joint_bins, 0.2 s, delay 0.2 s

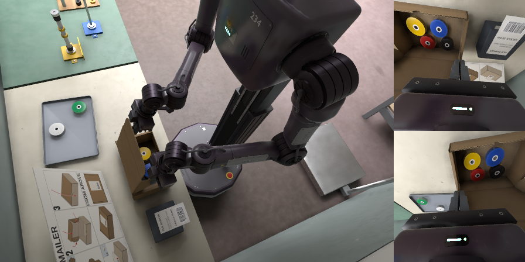R joints 0 3 -45 98 62 -74 -10, 430 -51 948, 34 -3 -94, 11 99 1, 2. L joints -11 13 -14 108 -16 -74 31, 447 159 948, 35 -2 -94, 6 100 0, 2. Torso joints 931. Base. Camera 519 358 1819, -31 -32 -90, -88 45 15

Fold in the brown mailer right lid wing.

110 136 124 124 112 177 153 0 122 149 96 123 182 171 116 1 129 128 128 128
